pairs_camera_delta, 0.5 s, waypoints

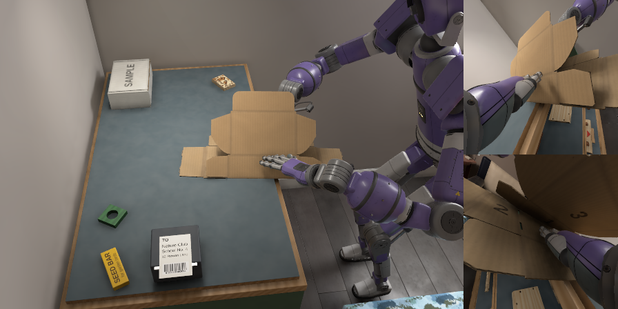R 140 -7 1397, -16 87 47, -45 36 -82, 30, tips 55 104 74, 27 143 97, 5 154 101, -18 145 97. L 175 89 1223, -17 57 80, 65 68 -34, 28, tips 55 -104 74, 27 -140 100, 5 -153 102, -18 -145 98. Base. Camera 1796, 0 -72 -69

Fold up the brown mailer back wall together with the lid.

R: position x=+4 y=+11 z=+17 rotation rx=+4.6 ry=+2.1 rz=-2.6 grip=-15 thumb thumb_x=-1 thumb_y=+0 thumb_z=+0 index index_x=+0 index_y=-7 index_z=+7 middle middle_x=+1 middle_y=-27 middle_z=+21 ring ring_x=+0 ring_y=-3 ring_z=+3 | L: position x=+67 y=+55 z=-46 rotation rx=+3.7 ry=+0.8 rz=+5.0 grip=-3 thumb thumb_x=+0 thumb_y=+0 thumb_z=-1 index index_x=+1 index_y=+4 index_z=+4 middle middle_x=+0 middle_y=+1 middle_z=+1 ring ring_x=+0 ring_y=+0 ring_z=+0 | base forward=+0 left=+0 turn_left=+0.0
